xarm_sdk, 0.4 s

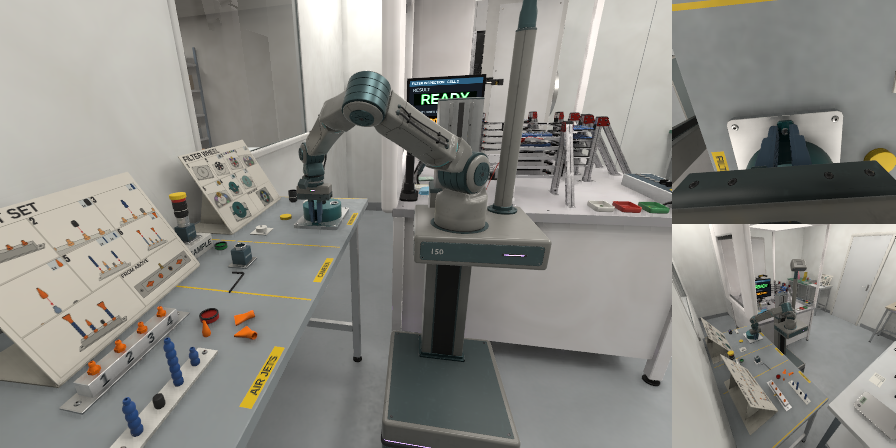R 25 -460 32, 0 -1 -100, -3 -100 1, 13. Base. Camera 1064 -143 420, -91 -22 -35, -21 98 -5
arm.set_servo_cartesian([24.7, -459.7, 32.1, 179.5, 0.0, -1.5])
arm.set_gripper_position(103)
base.move(0.0, 0.0, 0.0)

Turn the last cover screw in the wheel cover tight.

arm.set_servo_cartesian([35.6, -464.8, 32.0, 179.7, 0.1, -1.6])
arm.set_gripper_position(99)
base.move(-0.1, 0.0, -0.1)
